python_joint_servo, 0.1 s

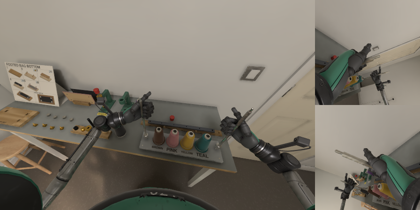R joints -31 31 19 113 135 -51 2, 355 -234 239, 9 98 19, 99 -7 -8, 0, tips 65 96 79, 22 47 69, 5 47 65, -12 45 61, -29 43 54. L joints -6 26 -10 116 108 -47 26, 379 33 273, -24 -95 18, -96 26 14, 0, tips 64 -96 79, 22 -46 67, 5 -47 65, -12 -45 60, -29 -43 55. Torso joints 384. Base. Head 4 44. Camera 89 6 595, 71 5 -71, 7 -100 0
right.servo_j([-0.545, 0.545, 0.330, 1.978, 2.364, -0.897, 0.039])
right.gripper.move(0.000)
right.move_thumb(0.065, 0.096, 0.079)
right.move_index(0.022, 0.047, 0.069)
right.move_middle(0.005, 0.047, 0.065)
right.move_ring(-0.012, 0.045, 0.061)
right.move_little(-0.029, 0.043, 0.054)
left.servo_j([-0.101, 0.458, -0.178, 2.027, 1.889, -0.825, 0.460])
left.gripper.move(0.000)
left.move_thumb(0.064, -0.096, 0.079)
left.move_index(0.022, -0.046, 0.067)
left.move_middle(0.005, -0.047, 0.065)
left.move_ring(-0.012, -0.045, 0.060)
left.move_little(-0.029, -0.043, 0.055)
torso.move(0.384)
base.move(0.000, 0.000, 0.000)
head.move(0.069, 0.768)

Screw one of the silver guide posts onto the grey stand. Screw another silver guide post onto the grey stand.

right.servo_j([-0.542, 0.543, 0.329, 1.973, 2.365, -0.902, 0.033])
right.move_thumb(0.064, 0.096, 0.079)
right.move_index(0.023, 0.048, 0.066)
right.move_middle(0.005, 0.049, 0.063)
right.move_ring(-0.012, 0.046, 0.059)
right.move_little(-0.029, 0.044, 0.054)
left.servo_j([-0.099, 0.460, -0.179, 2.026, 1.887, -0.826, 0.463])
left.move_index(0.023, -0.047, 0.065)
left.move_middle(0.005, -0.048, 0.062)
left.move_ring(-0.012, -0.046, 0.059)
left.move_little(-0.029, -0.044, 0.054)
